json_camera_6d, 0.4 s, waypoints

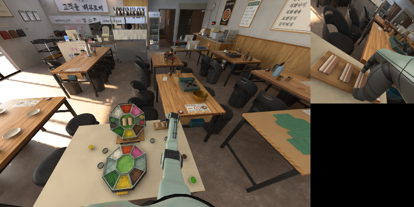R 126 204 1061, 0 76 64, -1 -64 76, 35, tips 20 18 149, 19 90 150, 8 52 81, -14 50 72. Base. Head 38 40. Camera 1684, 0 -77 -64
{"arm": {"position": [0.126, 0.204, 1.061], "rotation": [-1.000, 0.005, -0.006, -0.008, -0.644, 0.765], "gripper": 0.035, "thumb": [0.020, 0.018, 0.149], "index": [0.019, 0.090, 0.150], "middle": [0.008, 0.052, 0.081], "ring": [-0.014, 0.050, 0.072]}, "base": [0.000, 0.000, 0.000], "head": [0.662, 0.698]}

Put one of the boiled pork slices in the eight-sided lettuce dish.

{"arm": {"position": [0.119, 0.177, 1.027], "rotation": [-1.000, 0.006, -0.006, -0.009, -0.643, 0.766], "gripper": 0.019, "thumb": [0.020, 0.022, 0.149], "index": [0.020, 0.086, 0.150], "middle": [0.008, 0.052, 0.080], "ring": [-0.014, 0.050, 0.072]}, "base": [0.000, 0.000, 0.000], "head": [0.661, 0.698]}
